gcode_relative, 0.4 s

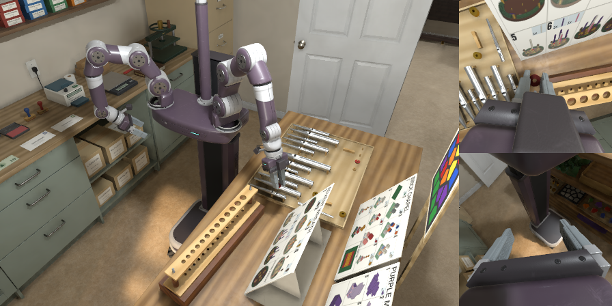R 147 -261 151, -56 47 -68, 65 76 0, 94. L 216 512 200, 15 31 -94, 89 -45 -1, 23. Base. Camera 1147 818 1147, -67 -38 -63, -49 87 0

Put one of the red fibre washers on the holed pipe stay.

T1 G91 G1 X0.1 Y-0.4 Z-0.1
T2 G91 G1 X24.5 Y-82.3 Z0.4 A0.2 B0.0 C-11.9 S14.8
